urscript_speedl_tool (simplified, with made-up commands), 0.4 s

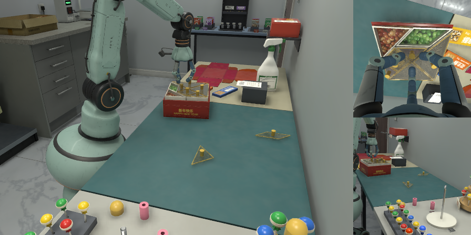R 24 390 1190, 0 100 1, 58 -1 82, 36, tips 0 -26 146, 22 13 147, -22 13 146. Base. Camera 537, 0 44 90, 100 0 0

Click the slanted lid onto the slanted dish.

speedl(in_tool([-0.173, -0.008, -0.017, 0.00, 0.00, 0.00]), a=5)
rq_move(191)
set_thumb([0.000, 0.000, 0.000])
set_index([0.000, 0.000, 0.000])
set_middle([0.000, 0.000, 0.000])
set_base([0.000, 0.000, 0.000])
